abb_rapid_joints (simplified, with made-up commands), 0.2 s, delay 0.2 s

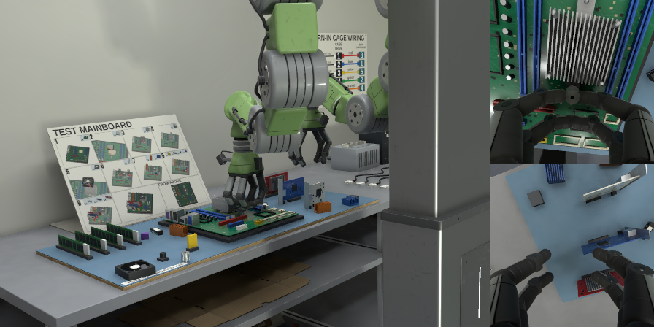R joints 18 0 42 73 114 155 20, 491 -334 980, 0 0 -100, 26 97 0, 56, tips 19 -36 146, 18 36 147, -18 36 147, -18 -36 147. L joints -32 -7 50 58 136 125 -94, 444 -29 903, 0 0 -100, 13 -99 0, 12, tips 17 14 130, 18 -14 130, -18 -5 129, -18 5 129. Torso joints 816. Base. Camera -613 969 1258, 72 -68 -16, -69 -72 -4
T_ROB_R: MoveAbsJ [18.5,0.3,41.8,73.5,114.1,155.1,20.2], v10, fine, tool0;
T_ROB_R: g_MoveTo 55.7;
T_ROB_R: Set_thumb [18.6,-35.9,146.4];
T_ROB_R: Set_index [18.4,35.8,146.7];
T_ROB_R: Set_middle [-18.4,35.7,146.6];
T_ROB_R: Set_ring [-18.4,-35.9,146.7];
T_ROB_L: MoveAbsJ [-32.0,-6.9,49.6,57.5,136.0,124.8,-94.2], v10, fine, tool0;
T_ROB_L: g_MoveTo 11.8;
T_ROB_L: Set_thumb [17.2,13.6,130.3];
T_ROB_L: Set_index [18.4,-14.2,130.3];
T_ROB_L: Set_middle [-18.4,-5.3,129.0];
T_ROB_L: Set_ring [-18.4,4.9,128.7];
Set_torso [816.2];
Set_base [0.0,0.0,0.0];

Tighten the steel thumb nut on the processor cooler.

T_ROB_R: MoveAbsJ [18.5,0.4,41.8,73.4,114.0,155.1,20.2], v10, fine, tool0;
T_ROB_R: g_MoveTo 56.0;
T_ROB_R: Set_thumb [18.6,-35.5,146.5];
T_ROB_R: Set_index [18.4,36.1,146.7];
T_ROB_R: Set_middle [-18.4,36.1,146.7];
T_ROB_R: Set_ring [-18.4,-36.2,146.7];
T_ROB_L: MoveAbsJ [-31.8,-7.2,49.8,57.5,136.5,124.5,-96.6], v10, fine, tool0;
T_ROB_L: g_MoveTo 0.5;
T_ROB_L: Set_thumb [18.0,-4.9,117.8];
T_ROB_L: Set_index [18.4,13.1,110.8];
T_ROB_L: Set_middle [-18.4,18.1,109.8];
T_ROB_L: Set_ring [-18.4,-18.7,110.1];
Set_base [0.0,0.1,0.0];
